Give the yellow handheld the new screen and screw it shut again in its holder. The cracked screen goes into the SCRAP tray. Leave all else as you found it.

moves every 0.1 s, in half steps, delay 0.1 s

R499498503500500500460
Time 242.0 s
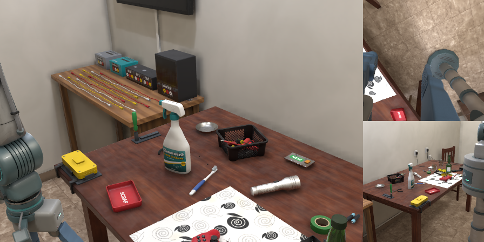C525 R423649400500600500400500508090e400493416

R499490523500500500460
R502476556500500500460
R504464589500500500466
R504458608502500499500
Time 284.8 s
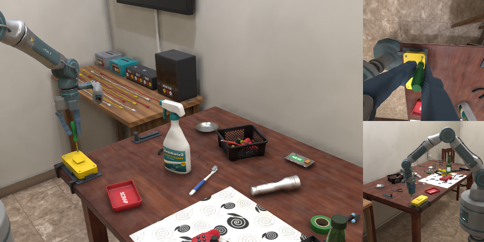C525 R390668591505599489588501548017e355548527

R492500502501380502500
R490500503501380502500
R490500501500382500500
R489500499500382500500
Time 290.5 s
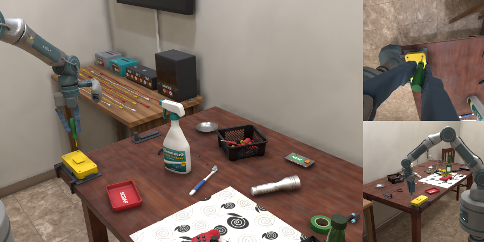C525 R390664590502599488597501524017e356547526

R499496498500502500500
hold
R497498497
R497506497500502500500
R497512497500504500500
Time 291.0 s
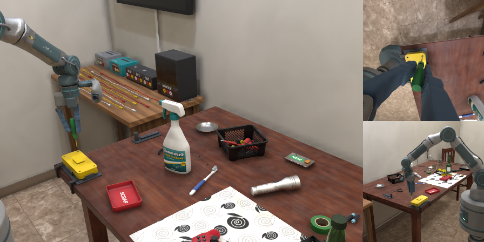C525 R390665590501599488597501523017e356547526

R499512498500504500500
R499506498
R499504498
R497502499
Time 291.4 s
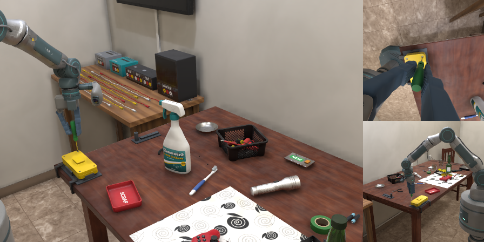C525 R391667590501599488598502521017e357548527

hold
R497500499
hold
hold
R496500501500450500500
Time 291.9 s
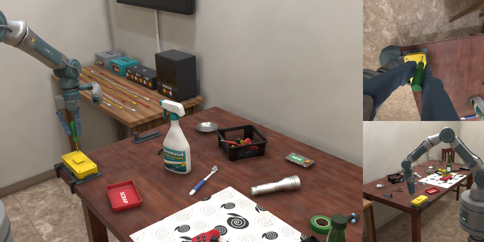C525 R391667590501599488598501521017e357548527

R496500506500400500500
R494500506502374499500
R493500504502372499500
R490500503501372502500
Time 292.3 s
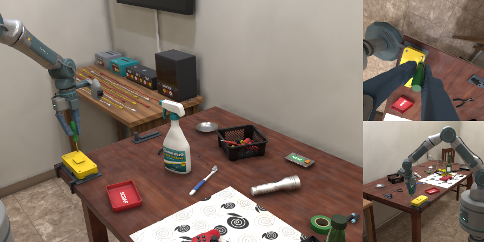C525 R390667591509599491565501576017e354547527

R490500503500372500500
R490500501500372500500
R489500497500372500500
R491500497500374500500
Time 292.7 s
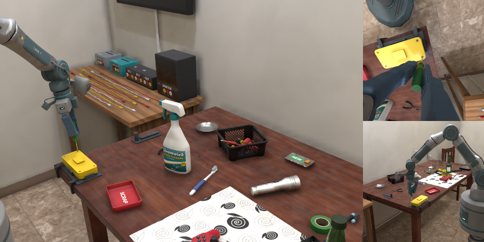C525 R388667592512599502481501598017e352544524

R490500495498378501500
R491500492498378501500
R493500492498378501500
R494500489500380500500
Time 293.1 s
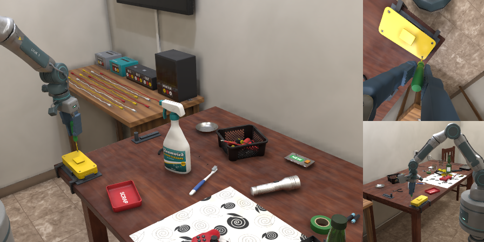C525 R387667591507599510413501549017e352541520

R496500489498384501500
R498500488498384501500
R499500490498382501500
R501500489499378498500
